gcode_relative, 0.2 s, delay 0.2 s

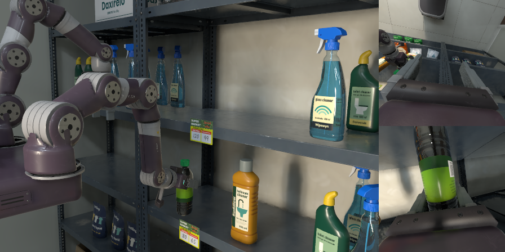R 615 -29 157, 90 25 -36, -27 96 0, 58. L 395 189 404, 0 0 -100, 0 100 0, 94. Camera -260 -1004 578, 66 73 -16, 74 -67 1

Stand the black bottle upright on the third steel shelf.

T1 G91 G1 X35.4 Y9.9 Z-12.2 A0.0 B0.0 C0.0 S49.0
